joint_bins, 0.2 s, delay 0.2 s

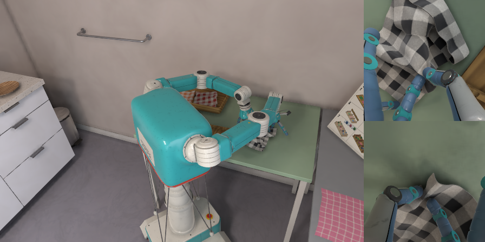R joints 88 10 -78 31 90 -82 -162, 601 -64 13, 0 0 -100, -94 -33 0, 12, tips 0 -12 123, 96 0 109, 0 14 122, -96 0 108. L joints 82 23 -67 87 77 -80 99, 472 -30 63, 11 -22 -97, -93 -36 -2, 0, tips 0 6 124, 76 0 122, 0 -7 124, -75 0 122. Torso joints 371. Base. Camera -340 -948 1095, 31 72 -62, 88 -46 -9

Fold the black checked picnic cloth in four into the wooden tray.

127 130 128 133 127 128 131 2 128 130 128 128 128 128 128 126 128 128 128 128 128 128 128 128 128 128 128 0 128 128 128 128 128 128 128 128 128 128 128 128 128 128 128 128
